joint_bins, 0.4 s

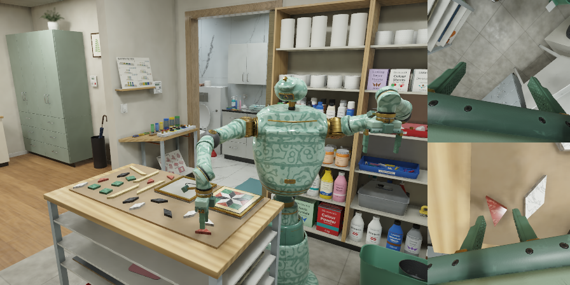R joints 97 39 -110 46 130 -90 -51, 605 -420 935, 0 0 -100, -99 12 0, 48. L joints 126 48 -95 89 162 -137 96, 481 286 1218, 0 0 -100, 0 100 0, 110. Torso joints 339. Base. Camera 1677 -300 1555, -96 -7 -26, -7 100 0

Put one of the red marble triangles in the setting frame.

118 123 131 117 127 132 121 111 128 128 128 128 128 128 128 255 128 128 128 128
